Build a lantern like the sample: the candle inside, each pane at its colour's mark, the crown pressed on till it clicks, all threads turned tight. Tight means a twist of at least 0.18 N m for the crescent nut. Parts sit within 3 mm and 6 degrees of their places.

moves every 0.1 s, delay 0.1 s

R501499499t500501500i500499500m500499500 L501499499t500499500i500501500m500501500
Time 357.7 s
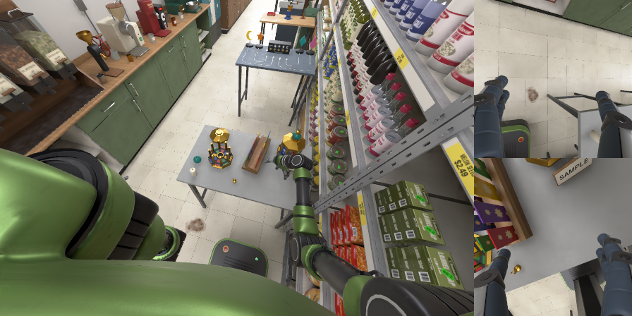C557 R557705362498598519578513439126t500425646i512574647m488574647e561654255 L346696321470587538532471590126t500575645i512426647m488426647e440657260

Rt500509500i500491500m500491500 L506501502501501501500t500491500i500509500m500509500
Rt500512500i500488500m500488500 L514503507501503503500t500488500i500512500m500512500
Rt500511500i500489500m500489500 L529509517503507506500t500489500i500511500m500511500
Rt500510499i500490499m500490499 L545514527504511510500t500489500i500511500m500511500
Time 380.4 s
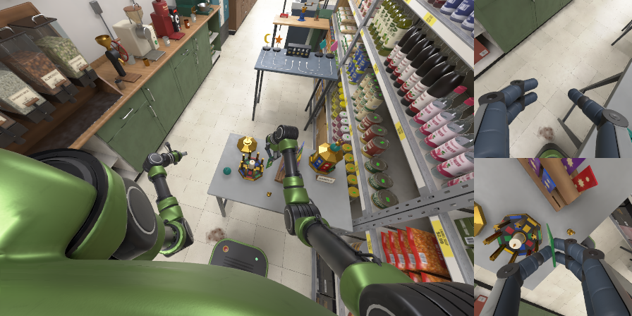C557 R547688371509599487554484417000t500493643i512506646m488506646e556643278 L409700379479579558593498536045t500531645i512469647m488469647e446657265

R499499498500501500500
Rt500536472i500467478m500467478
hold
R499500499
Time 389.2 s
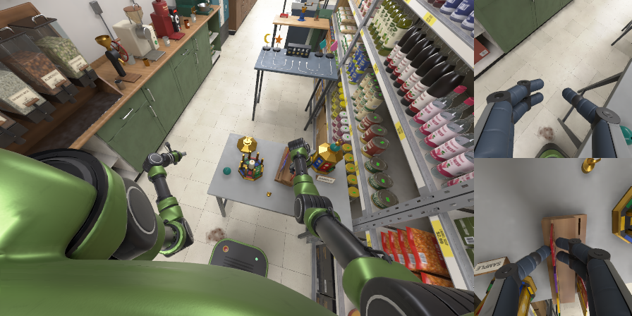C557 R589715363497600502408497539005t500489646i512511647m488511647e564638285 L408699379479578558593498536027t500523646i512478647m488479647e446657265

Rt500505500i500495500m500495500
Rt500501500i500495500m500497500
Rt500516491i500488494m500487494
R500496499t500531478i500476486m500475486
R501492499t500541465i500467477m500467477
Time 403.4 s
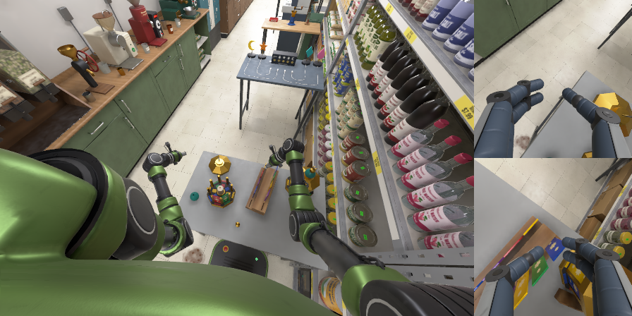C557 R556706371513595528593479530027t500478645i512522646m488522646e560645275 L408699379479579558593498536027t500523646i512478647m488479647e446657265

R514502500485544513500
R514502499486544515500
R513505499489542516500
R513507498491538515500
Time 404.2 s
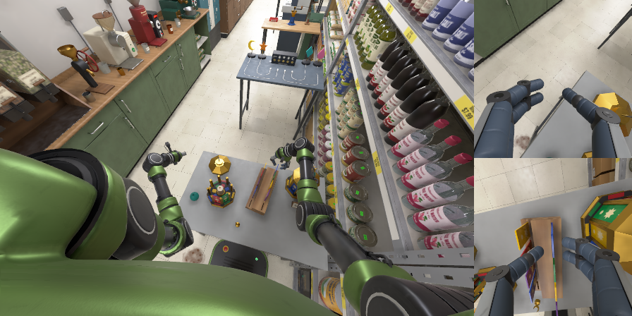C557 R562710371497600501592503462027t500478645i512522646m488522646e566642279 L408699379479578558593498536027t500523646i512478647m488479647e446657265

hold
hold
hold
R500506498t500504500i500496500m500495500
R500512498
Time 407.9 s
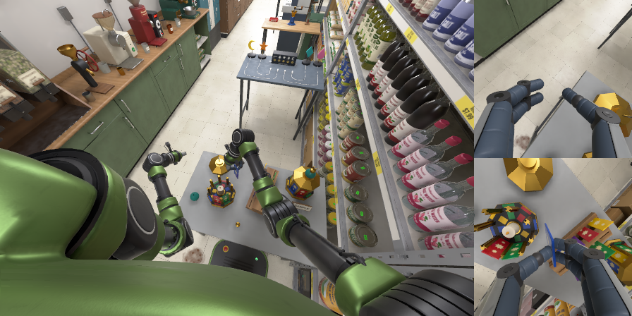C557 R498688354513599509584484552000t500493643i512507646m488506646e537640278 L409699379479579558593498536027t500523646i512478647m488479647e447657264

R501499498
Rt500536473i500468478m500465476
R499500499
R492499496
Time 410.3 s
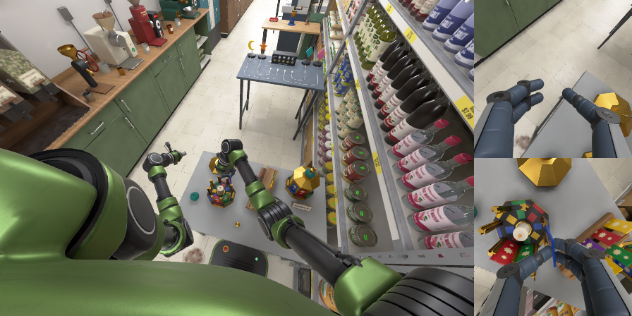C557 R487703349516598508583483553000t500493643i512506646m488506646e533640277 L409699379479578558593498536027t500523646i512478647m488479647e446657265

R501545499
R501536498
R501525498
hold
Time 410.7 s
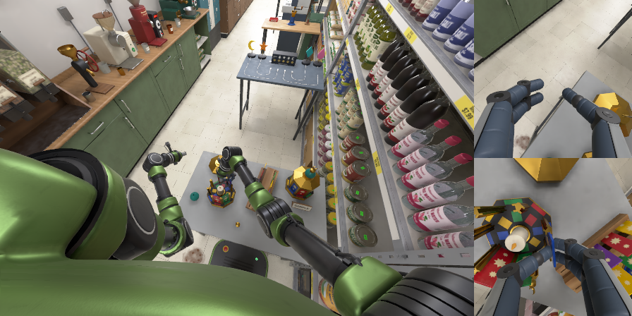C557 R488716349516598508583482553000t500493643i512506646m488506646e532639278 L409699379479578558593498536027t500523646i512478647m488479647e446657265

R501506499
hold
R501500499t500535475
hold
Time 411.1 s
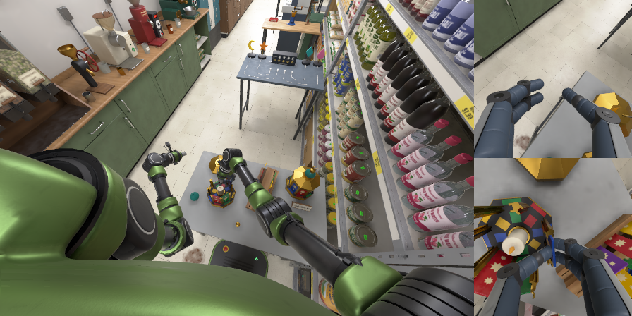C557 R488717349515598508583482553000t500493643i512506646m488506646e532638279 L409699379479578558593498536027t500523646i512478647m488479647e446657265

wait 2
R501500499t500528483i500474484m500472482
R501502499t500510495i500490495m500489495
Rt500499500i500501500m500501500
R501500499t500498500i500502500m500502500
R501494499500501500500t500498500i500503500m500503500
R504487500501502501500t500497500i500504500m500504500
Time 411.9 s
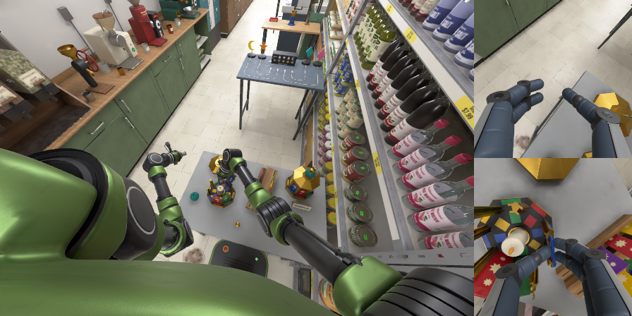C557 R488718349515598508583482553002t500490644i512509646m488508647e532638279 L409699379479578558593498536027t500523646i512478647m488479647e446657265

R514477505505507504500t500487501i500512500m500514500
R527470510509512508500t500484501i500512500m500512500
R544469517514520513500t500485501
R558474523517525516500t500497501m500504500
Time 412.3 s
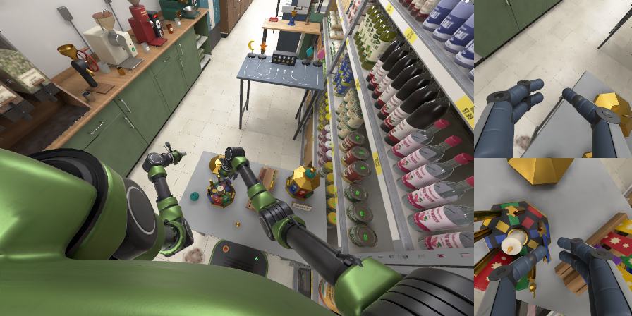C557 R492711351512599513587484546026t500476645i512519646m488519647e538644273 L409700379480579558593498536027t500523646i512478647m488479647e447657264

R568482528518529517500t500502500
R573490531516531516500t500504500
R575495534511532513500
R575500535505532510500
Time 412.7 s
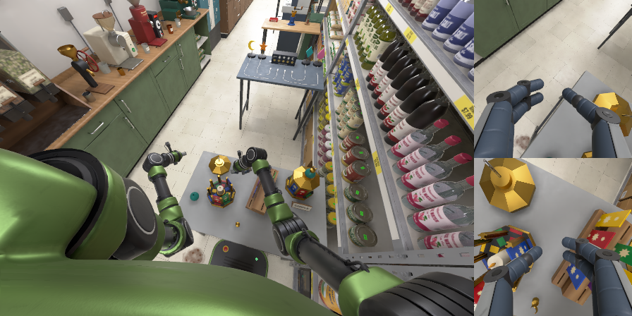C557 R511706361500596528599495516029t500476645i512522646m488522647e550650264 L408699379479578559593498536027t500523646i512478647m488479647e446657265

R573506535498532508500
R570515534493531506500
R562525530490529505500
R552532525489526504500
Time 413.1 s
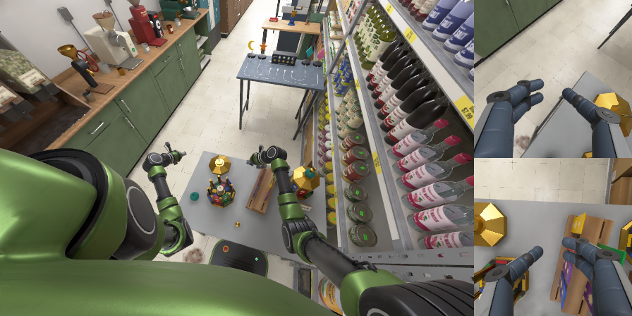C557 R533708372501597526598504482028t500477645i512522646m488522647e556647270 L408699379480578558593498536027t500523646i512478647m488479647e446657265

R537530516491519502500
R523523509494512501500
R512514503
hold
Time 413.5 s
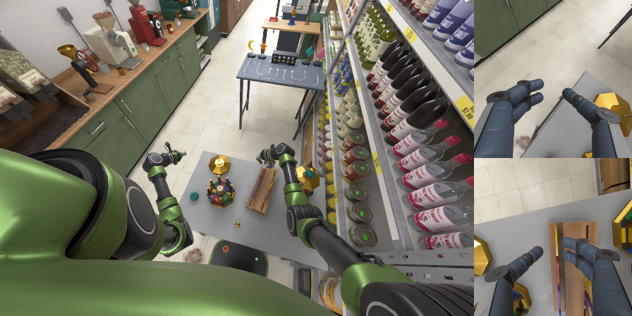C557 R544718378502599516593504462028t500477645i512522646m488522647e558643278 L408699379479579558593498536027t500523646i512478647m488479647e446657264

hold
hold
hold
R500506499t500504500i500497500m500495500
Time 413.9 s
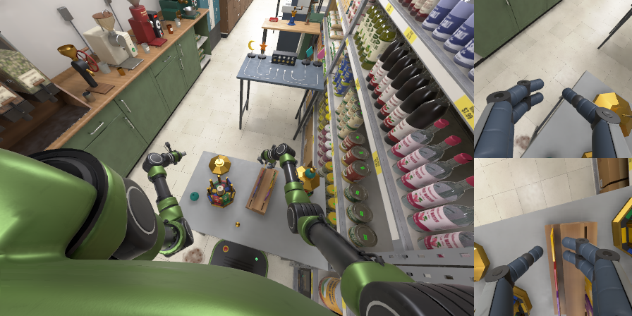C557 R545719378503599515592503461028t500477645i512522646m488522647e558643279 L408699379479578558593498536027t500523646i512478647m488479647e446657265

R500512499t500505500i500496500
R500514498t500505500m500495500
R500512498t500505500i500496500m500494500
Rt500505500i500496500m500495500
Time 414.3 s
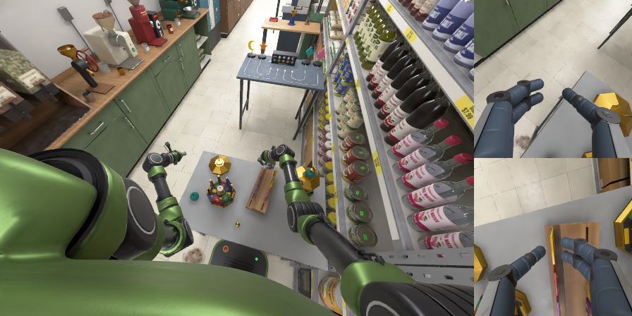C557 R545722378503599515592503461019t500481645i512518646m488517647e558642280 L408699379479579558593498536027t500523646i512478647m488479647e446657265

Rt500505500i500496500m500494500
Rt500505500i500496500m500494500
Rt500505500i500496500m500494500
Rt500505500i500496500m500494499
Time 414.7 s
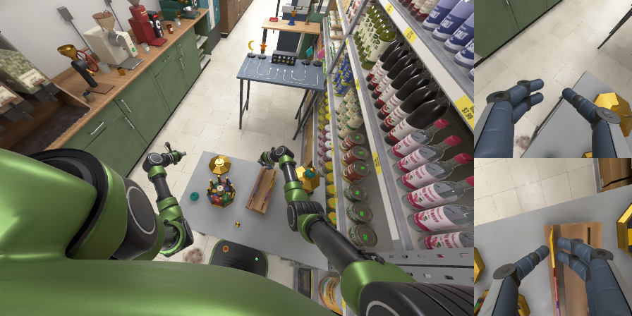C557 R545723378503599515592503462007t500487645i512514646m488510647e558642280 L408699379479578558593498536027t500523646i512478647m488479647e446657265

Rt500505500i500496500m500494499
Rt500499500i500496500m500499500
Rt500499499i500496500
R500496499i500496500
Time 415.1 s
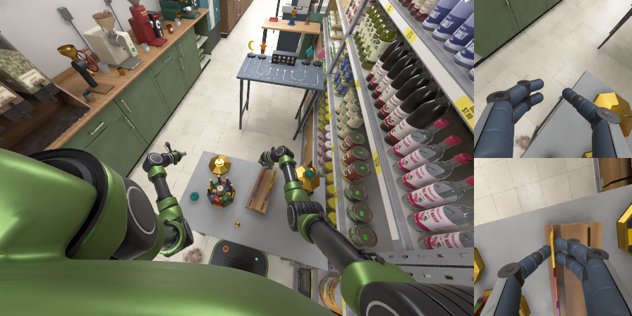C557 R545723378503599515592503462002t500489646i512509646m488508647e558642280 L408699379479578558593498536027t500523646i512478647m488479647e446657265

R501492499i500495500
R500486499t500509497i500495498m500492497
R499480498t500525486i500483490m500479489
R495468496503500499500t500537472i500472481m500469480
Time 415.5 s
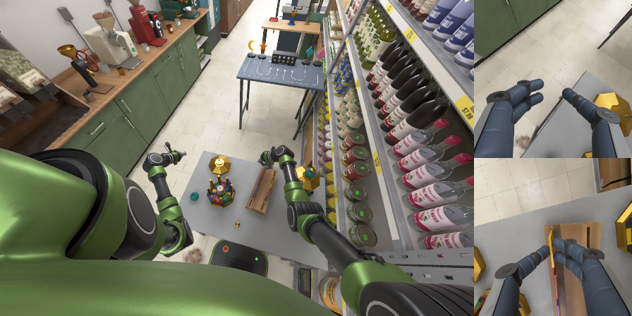C557 R545721378503599515592503462000t500490645i512507647m488507647e558642279 L408699379479579558593498536027t500523646i512478647m488479647e446657265

R489456494505499499500t500539469i500469479m500466477
R480444491508498498500
R472436489510496497500t500535473i500468479
R465435486510496496500m500466477
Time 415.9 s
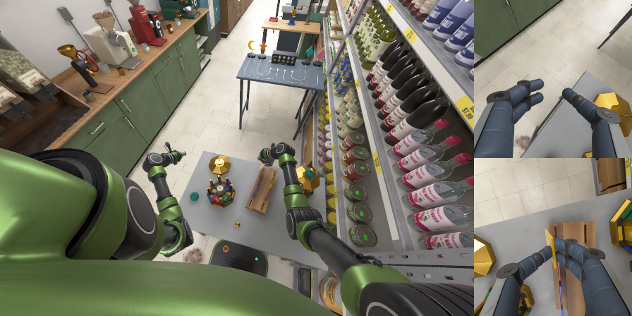C557 R541708377504598521593504463000t500493643i512507646m488506646e556647271 L408699379479578558593498536027t500523646i512478647m488479647e446657265

R458441484508495496500
R448455482504496496500
R439470480500496496500
R431484478495496495500
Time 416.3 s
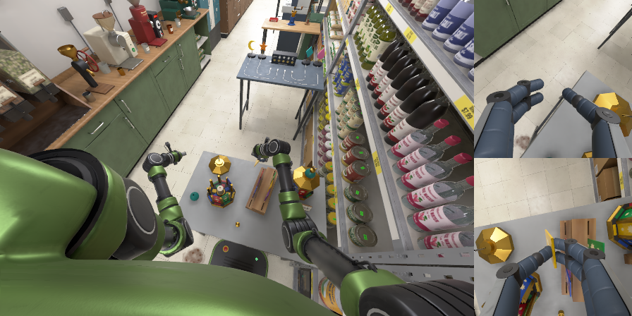C557 R528691373507596529595503468000t500493643i512507646m488506646e551650266 L408699379479578558593498536027t500523646i512478647m488479647e446657265

R426492477492495494500
R425497477489495493500
R428498478487496492500
R441499481488497492500
